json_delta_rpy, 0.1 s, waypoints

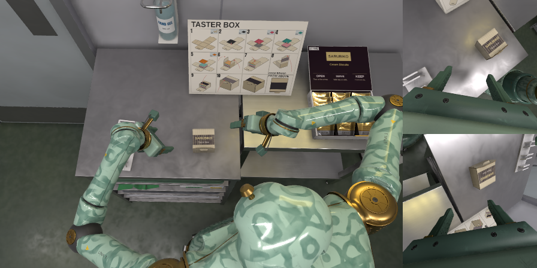R 420 -127 995, 41 33 -85, 32 82 47, 79. L 484 151 984, 15 -44 -88, -94 -34 0, 80. Base. Camera 117 144 1934, 33 -13 -93, -35 -94 0

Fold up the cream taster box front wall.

{"right": {"position": {"x": 0.9, "y": -0.6, "z": -0.3}, "rotation": {"roll": -0.1, "pitch": 0.3, "yaw": -0.1}}, "left": {"position": {"x": 1.0, "y": 2.4, "z": 0.9}, "rotation": {"roll": 0.1, "pitch": -0.4, "yaw": -1.0}}, "base": {"forward": 0.0, "left": -0.5, "turn_left": 0.1}}
